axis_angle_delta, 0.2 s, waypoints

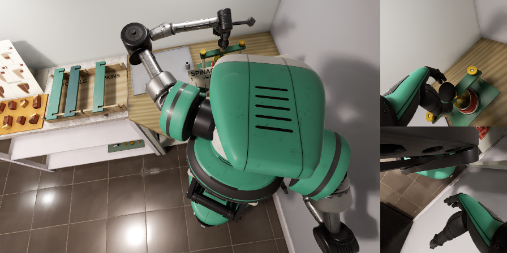R 36 -255 785, -67 -58 -46, 40 23 -89, 96, tips 15 -12 123, 21 106 124, 4 106 125, -13 107 122, -28 104 102. L 508 244 1070, 0 0 -100, -91 -41 0, 58, tips 14 -10 124, 25 -83 126, 7 -84 126, -10 -43 56, -22 -42 51. Base. Camera -212 14 1778, 33 24 -91, 43 -90 -8

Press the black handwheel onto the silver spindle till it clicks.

right position: 0.0 0.0 0.0; rotation: 0.10 0.94 -0.32 0.1
left position: 0.0 0.0 0.4; rotation: -0.30 0.13 0.94 0.8; gripper: 6.5; thumb: 0.1 0.3 0.0; index: 0.0 -0.3 0.0; middle: 0.0 -0.3 0.0; ring: 0.0 0.2 0.5; little: 0.0 0.2 0.5
base: 0.0 0.0 0.0
